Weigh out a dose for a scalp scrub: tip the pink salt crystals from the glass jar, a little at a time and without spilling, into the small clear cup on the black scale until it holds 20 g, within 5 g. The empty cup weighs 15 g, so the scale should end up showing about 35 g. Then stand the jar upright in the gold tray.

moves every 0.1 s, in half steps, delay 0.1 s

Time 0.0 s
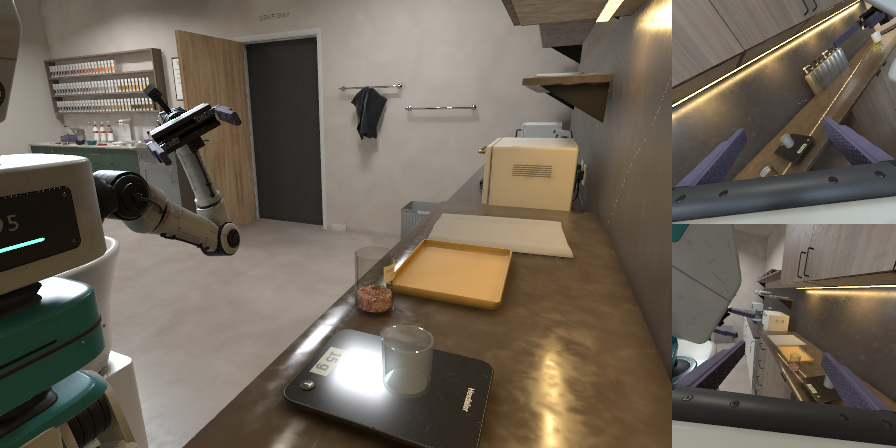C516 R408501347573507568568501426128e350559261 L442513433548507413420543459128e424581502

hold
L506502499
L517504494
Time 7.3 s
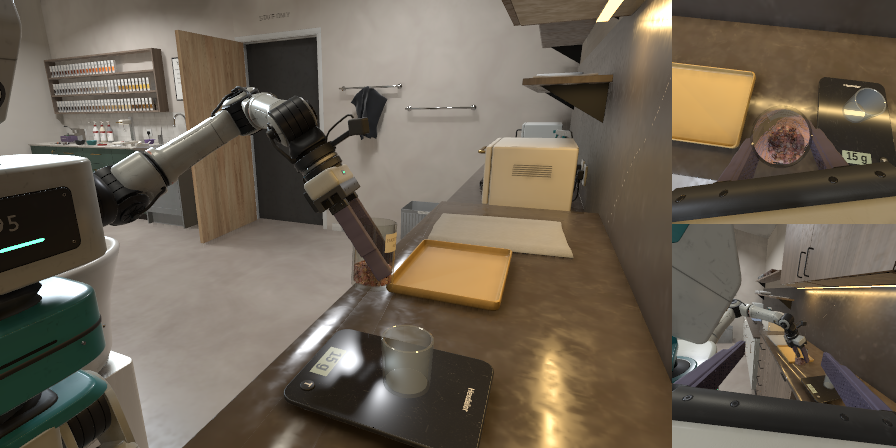C516 R408501347573507568568501426128e350559261 L518561398551584480481489403064e452503481

L489474431474488520500
L488476429472488521500
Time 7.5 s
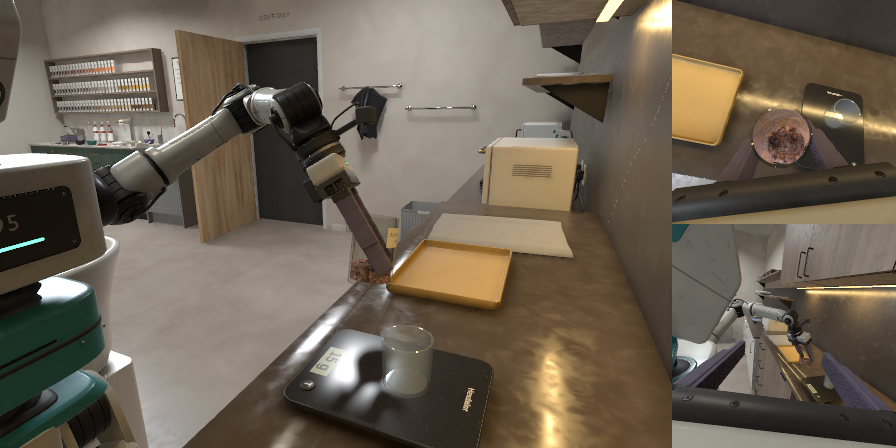C516 R408501347573507567568501426128e350559261 L517558391546585474487477403064e454502478

L490478426471488519500
L489482425473488518500
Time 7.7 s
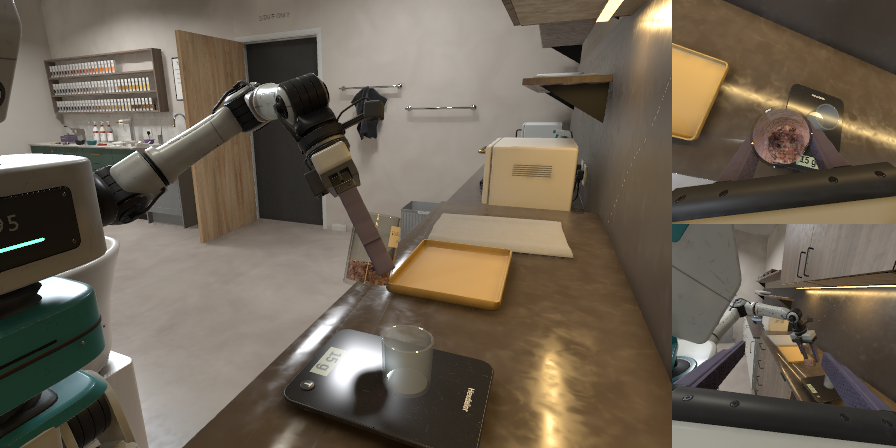C516 R408501347573507567568501426128e350559261 L516555383540585467494467406064e456501474

L489486425474486520500e518504463
L491488424474486520500
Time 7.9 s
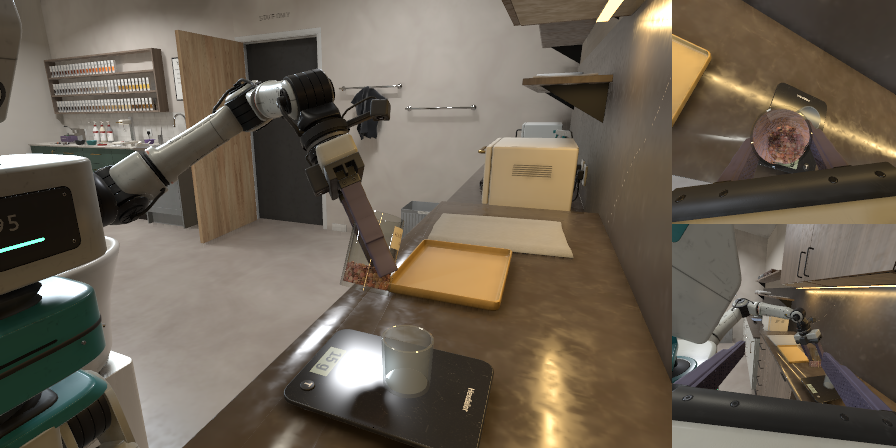C516 R408501347573507567568501426128e350559261 L515554375536585461501457410064e457500470

L492492426472488521500
L492494428472488521500
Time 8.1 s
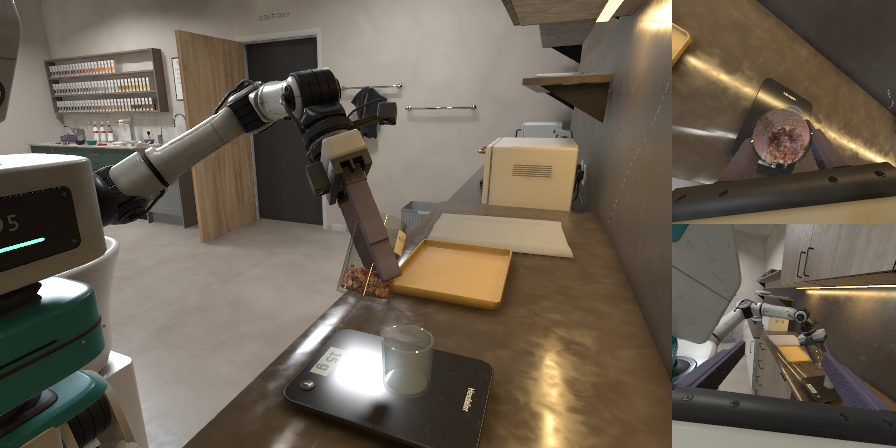C516 R408501347573507567568501426128e350559261 L514553366531583454510449414064e459501466

L494496430473486518500
L495500433473486518500
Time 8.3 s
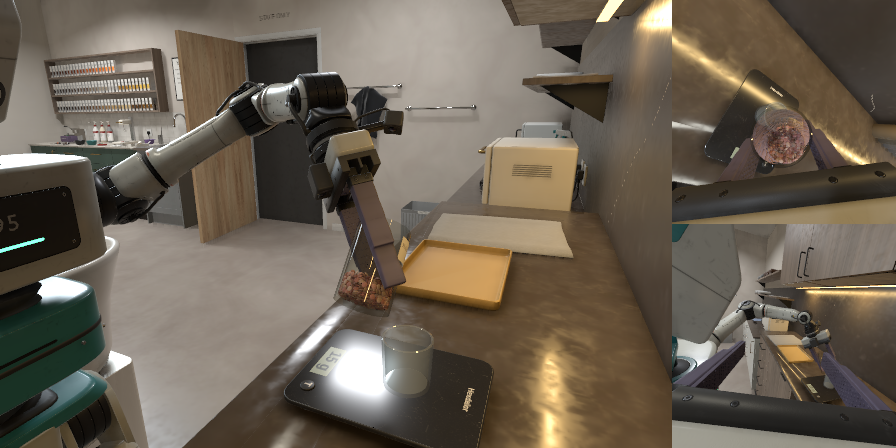C516 R408501347573507567568501426128e350559261 L513552358527580447518441421064e461502462

L497502439472488521500e518526482
L498504443472488521500e519532485
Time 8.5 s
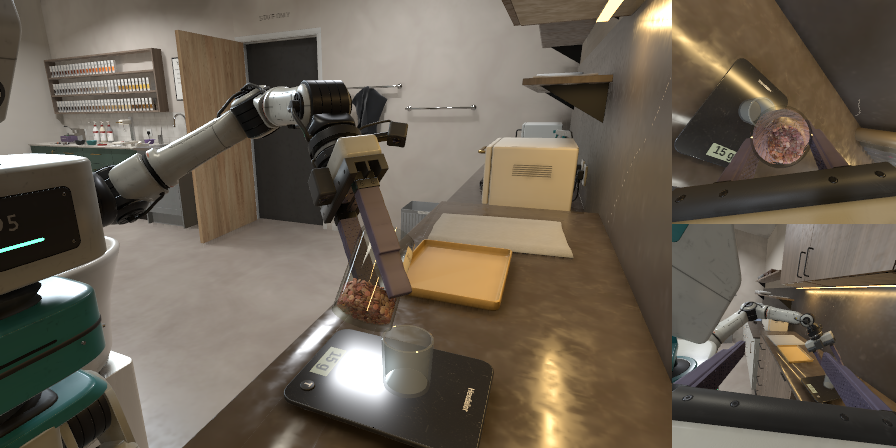C516 R408501347573507567568501426128e350559261 L512553351524576440526435428064e462503459

L503508448474486520500
L502512454474488520500
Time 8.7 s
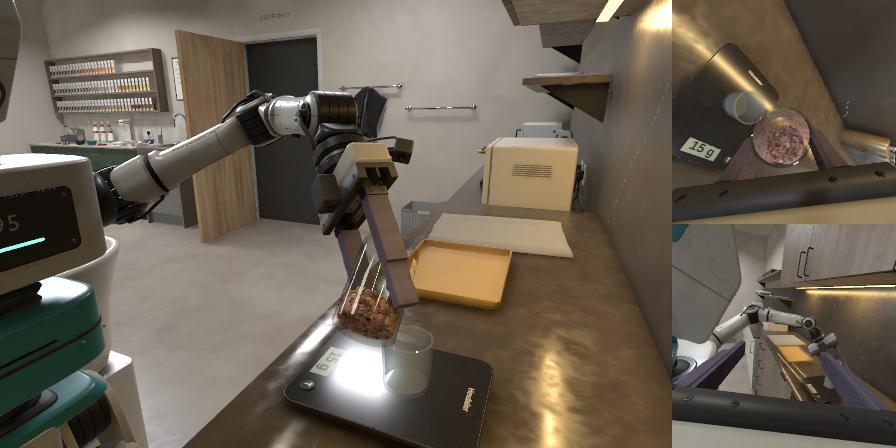C516 R408501347573507567568501426128e350559261 L512553345521572434535431437064e464506457

L506518464477490515500
L511522475482492512500
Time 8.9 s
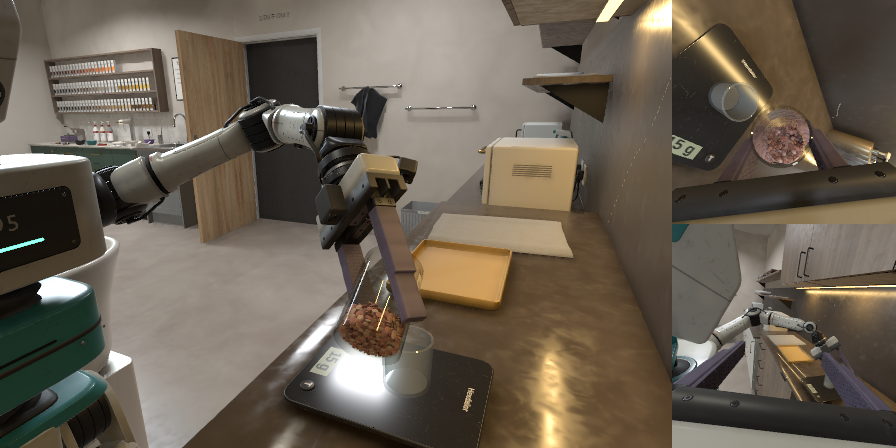C516 R408501347573507568568501426128e350559261 L513555340519567428543428445064e466509456

L509520486490494508500e505510495
L507516494495498503500e501500496
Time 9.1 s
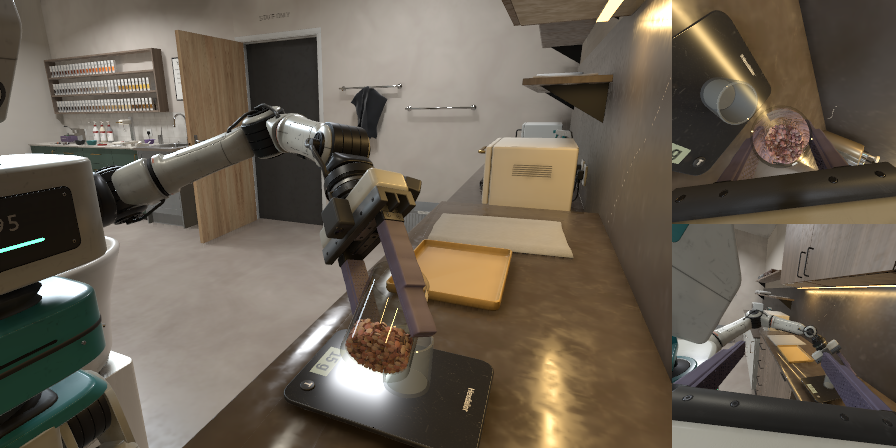C516 R408501347573507568568501426128e350559261 L514558338519563425548427451064e467512455

L504508499
hold
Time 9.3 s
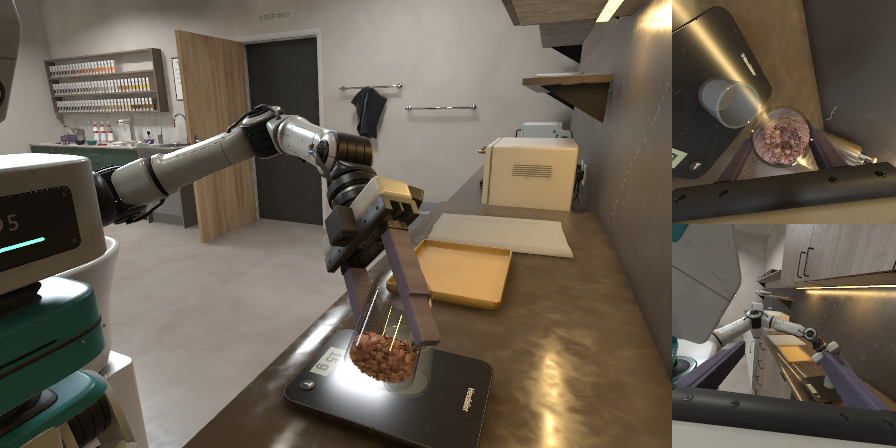C516 R408501347573507568568501426128e350559261 L515559337519562424548427452064e467512455

hold
hold
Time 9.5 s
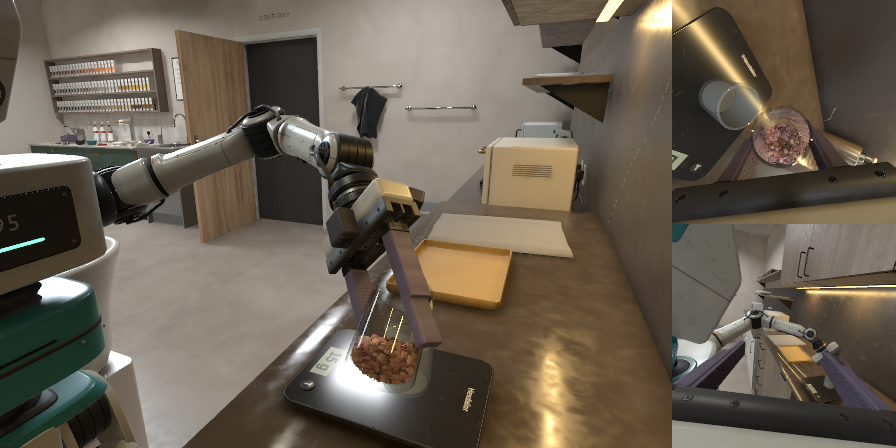C516 R408501347573507568568501426128e350559261 L515559337519562424548427452064e467513455

hold
hold
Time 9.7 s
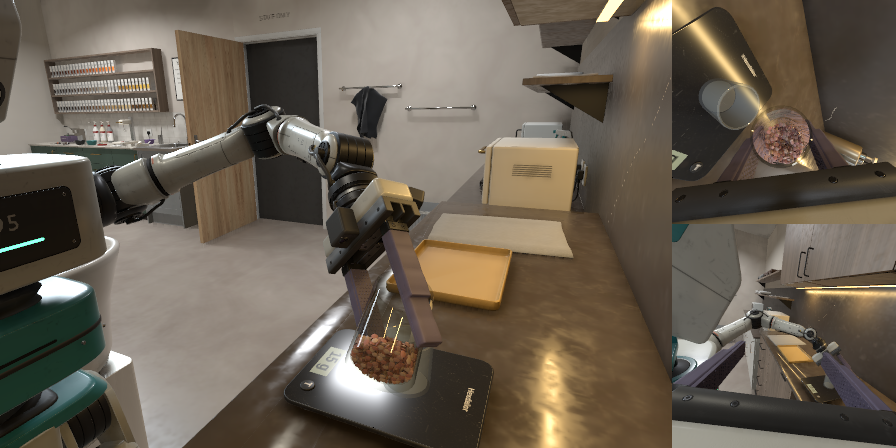C516 R408501347573507568568501426128e350559261 L515559337519562424548427452064e467512455

hold
hold
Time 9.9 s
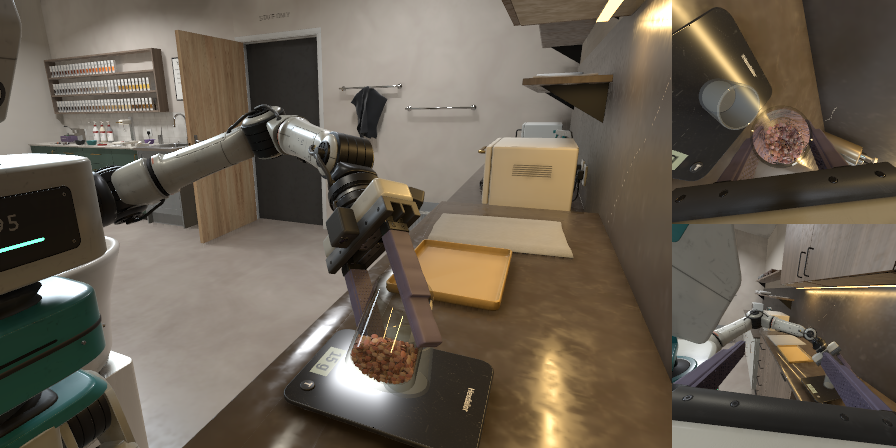C516 R408501347573507568568501426128e350559261 L515559337519562424548427452064e467512455

hold
hold
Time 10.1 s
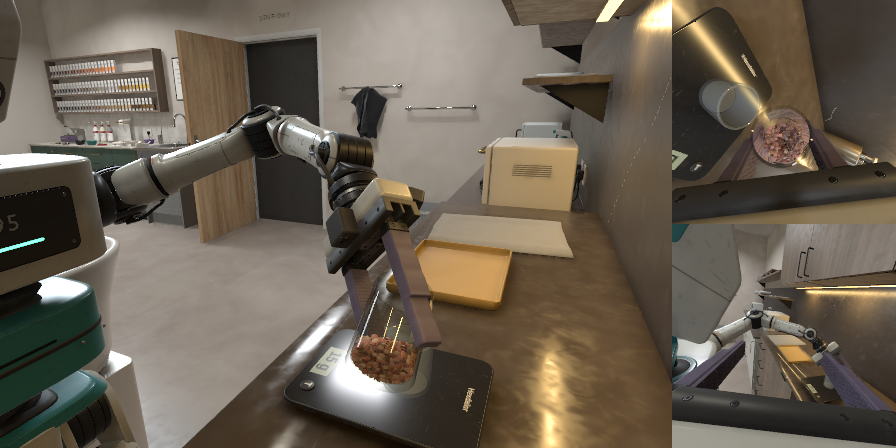C516 R408501347573507568568501426128e350559261 L515559337519562424548427452064e467512455

hold
hold
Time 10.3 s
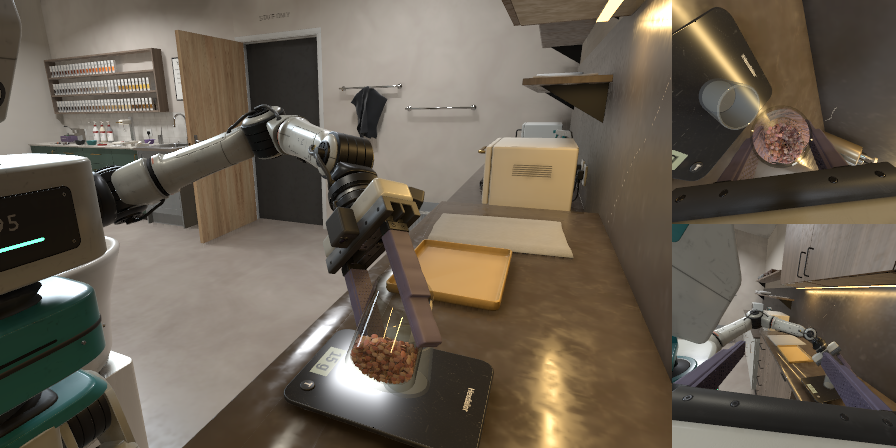C516 R408501347573507568568501426128e350559261 L515559337519562424548427452064e467512455

L500498500496500501500
L500498500491500504500e500504508
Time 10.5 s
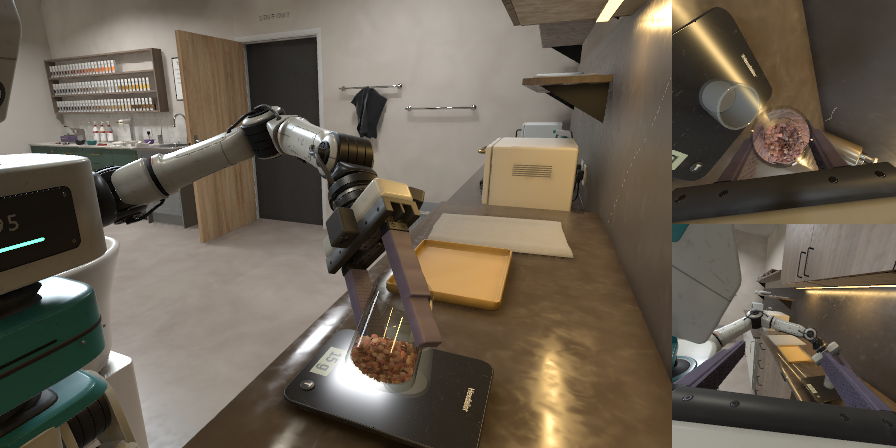C516 R408501347573507568568501426128e350559261 L515559337519562424548427452064e467512455

L500500498485500507500
L499500496479500509500e504520518
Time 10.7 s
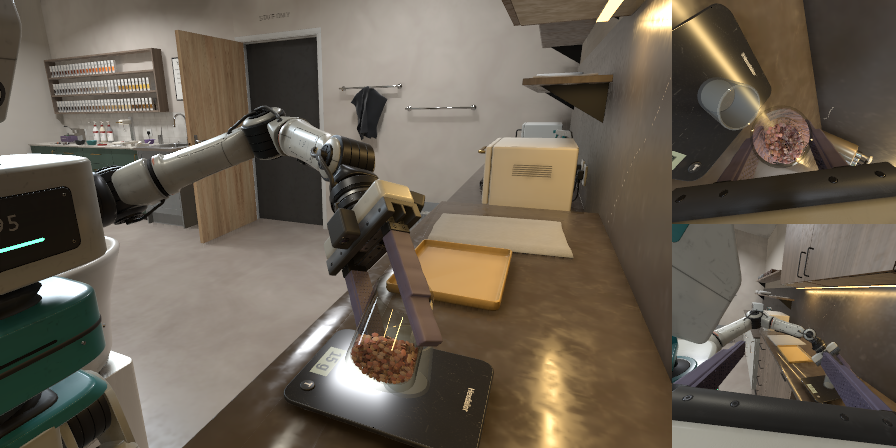C516 R408501347573507568568501426128e350559261 L515559337518559421550426455064e467513456

L501504496476500510500e502516518
L502502498476500510500e501510512
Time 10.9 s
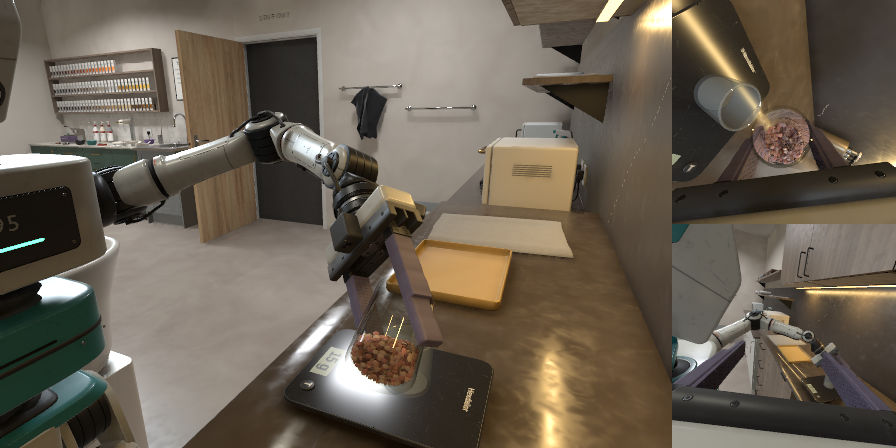C516 R408501347573507568568501426128e350559261 L515560336516553417552424461064e468515457

L502500500476500510500e500506510
L502494502476500510500e500504508
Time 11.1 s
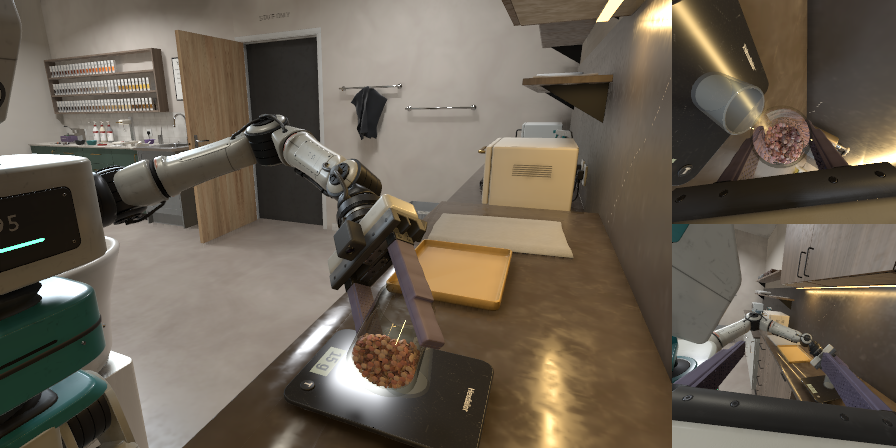C516 R408501347573507568568501426128e350559261 L515560336514546412555423469064e468516459

L503488503477500509500e500504508
L501486504477500509500e499502506
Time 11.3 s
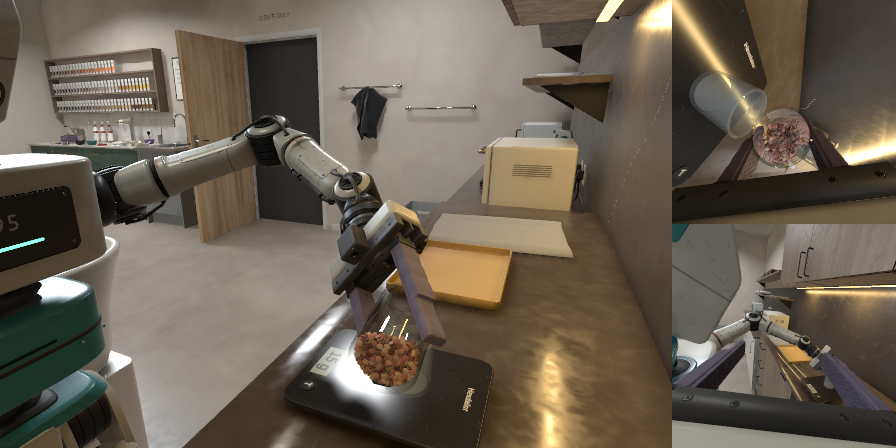C516 R408501347573507568568501426128e350559261 L516559336512538408558422476064e468517460

L501484504479500509500e499500504
L503486503481500508500e498500502
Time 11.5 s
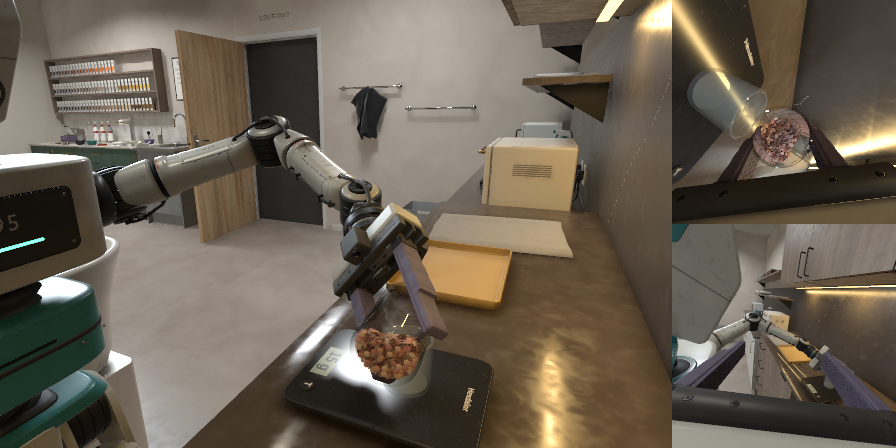C516 R408501347573507568568501426128e350559261 L516558337511531405561423482064e468517461

L503488503487500505500e500502502
L500492500492500502500e500500500
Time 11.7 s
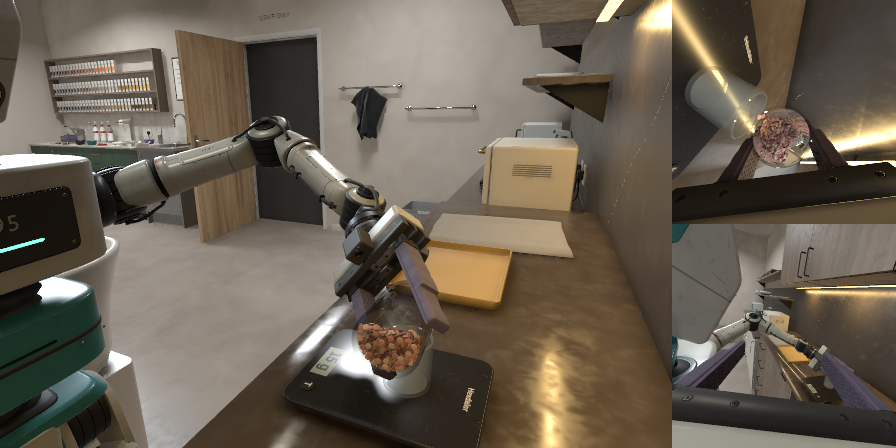C516 R408501347573507568568501426128e351559261 L516557337510525404563423487064e468517461

L496496493496500501500e501500496
L493498489e502498491
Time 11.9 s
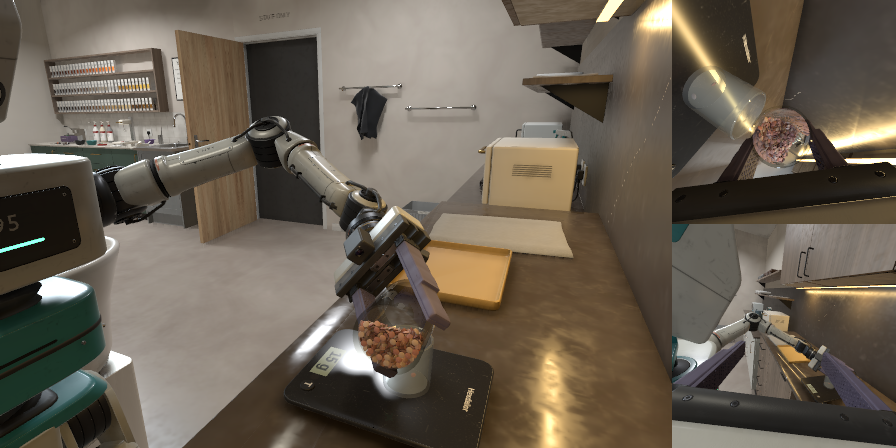C516 R408501347573507568568501426128e350559261 L516556337511523403563423489064e468518461

L501498506498500502500
L507498521
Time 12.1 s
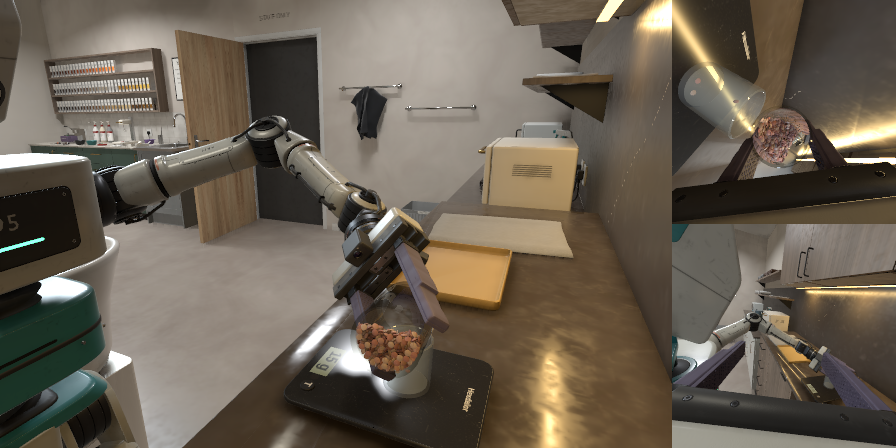C516 R408501347573507568568501426128e350559261 L516556336510523403563423489064e468517460

L502498508498500500500
L495498485
